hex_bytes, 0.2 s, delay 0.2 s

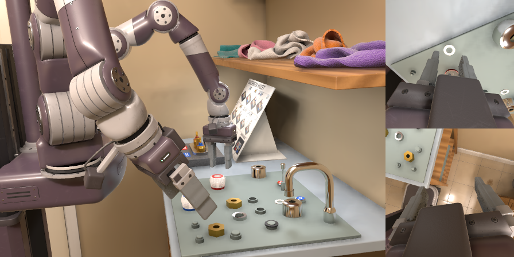R -21 237 578, 47 83 29, 53 -1 -85, 94. L 68 364 1152, -1 100 0, 89 1 -45, 41. Base. Camera 423, -1 21 98, 100 6 0

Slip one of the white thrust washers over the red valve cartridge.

8008008008008008000027FB7F78E18008008008F4800800800
